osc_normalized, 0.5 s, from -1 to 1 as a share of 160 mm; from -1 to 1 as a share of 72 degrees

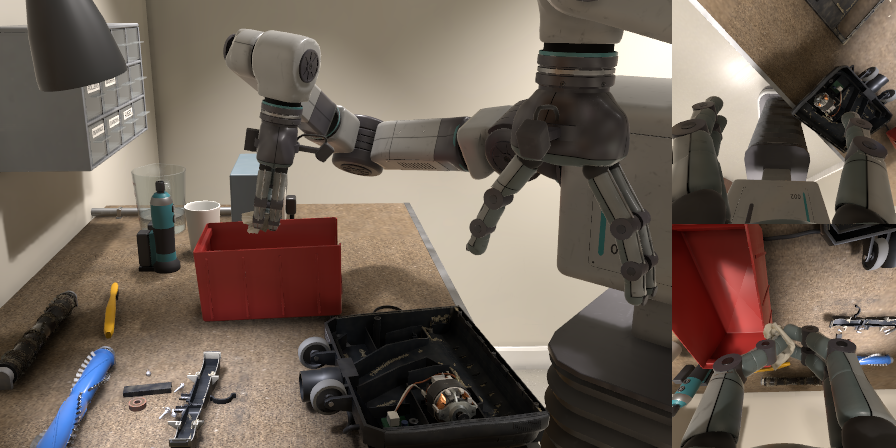R 392 -502 188, 12 -11 -99, 69 72 0, 0, tips 0 -4 141, 12 7 145, -12 7 144. L 489 -13 282, 0 0 -100, 0 -100 0, 126, tips 0 75 145, 12 -74 147, -12 -74 147. Camera 1005 203 486, -70 -64 -31, -68 74 0

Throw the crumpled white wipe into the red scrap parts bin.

[-0.333, -0.293, -0.074, 0.003, 0.018, -0.005, 1.00, 0.000, 0.000, 0.000, 0.000, 0.000, 0.000, 0.000, 0.000, 0.000, 0.002, -0.002, -0.001, 0.000, 0.000, 0.000, -1.00, 0.000, 0.000, 0.000, 0.000, 0.000, 0.000, 0.000, 0.000, 0.000]
